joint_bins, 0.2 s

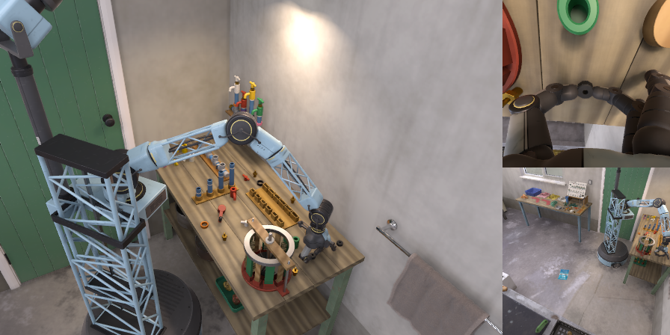R joints 58 64 -23 77 34 44 -66, 321 -761 15, 4 -2 -100, 89 -46 4, 21, tips 0 -25 157, 30 107 170, 0 20 159, -30 107 170. Torso joints 528. Base. Camera -801 -874 1291, 75 29 -59, 39 -92 5

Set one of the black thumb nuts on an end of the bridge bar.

127 118 126 131 124 135 130 12 128 128 128 128 124 130 128 128 128 128 124 129 128 128 128 128
